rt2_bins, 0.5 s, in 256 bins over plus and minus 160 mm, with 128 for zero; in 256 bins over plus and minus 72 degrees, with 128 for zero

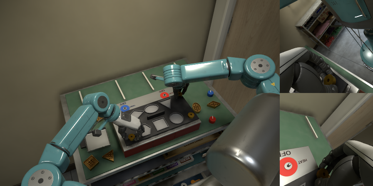R 592 -89 937, 0 0 -100, 49 -87 0, 20, tips 15 28 125, 24 63 126, 6 63 125. L 466 189 936, 0 1 -100, 32 95 1, 20, tips 16 -29 124, 24 -63 125, 6 -64 125. Base. Camera 14 309 1683, 64 -23 -73, -37 -93 -3

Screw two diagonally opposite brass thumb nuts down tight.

0 128 128 128 128 128 223 182 127 124 128 128 131 128 128 130 128 128 128 128 128 128 222 180 128 132 128 128 124 128 128 124 128 128 128 128
